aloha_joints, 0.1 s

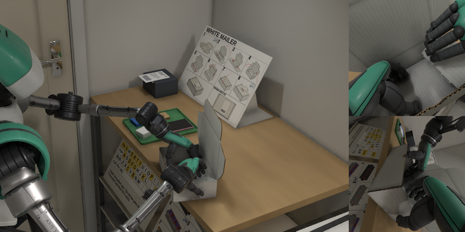R joints 35 42 -13 105 75 -56 -68, 610 -205 865, 64 7 -77, 20 95 25, 52, tips 15 14 125, 21 83 126, 4 80 125, -12 80 121, -27 82 109. L joints 74 16 -62 84 43 -64 47, 617 -79 839, -3 -28 -96, -95 29 -6, 63, tips 18 -10 124, 21 -87 125, 4 -88 125, -12 -90 121, -27 -89 109. Torso joints 167. Base. Camera -13 -1390 1834, 36 80 -48, 92 -40 2
[1.285, 0.277, -1.077, 1.463, 0.756, -1.115, 0.812, 0.65, 0.018, -0.010, 0.124, 0.021, -0.087, 0.125, 0.004, -0.088, 0.125, -0.012, -0.090, 0.121, -0.027, -0.089, 0.109, 0.604, 0.741, -0.220, 1.837, 1.304, -0.975, -1.192, 0.54, 0.015, 0.014, 0.125, 0.021, 0.083, 0.126, 0.004, 0.080, 0.125, -0.012, 0.080, 0.121, -0.027, 0.082, 0.109, 0.167, 0.000, 0.000, 0.000]

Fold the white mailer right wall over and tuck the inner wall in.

[1.271, 0.276, -1.084, 1.451, 0.755, -1.102, 0.810, 0.68, 0.015, -0.007, 0.124, 0.021, -0.087, 0.125, 0.004, -0.088, 0.125, -0.013, -0.088, 0.122, -0.028, -0.091, 0.108, 0.647, 0.741, -0.256, 1.794, 1.295, -1.016, -1.205, 0.47, 0.015, 0.019, 0.125, 0.021, 0.084, 0.125, 0.004, 0.075, 0.126, -0.012, 0.075, 0.121, -0.027, 0.076, 0.109, 0.166, 0.000, 0.000, 0.000]
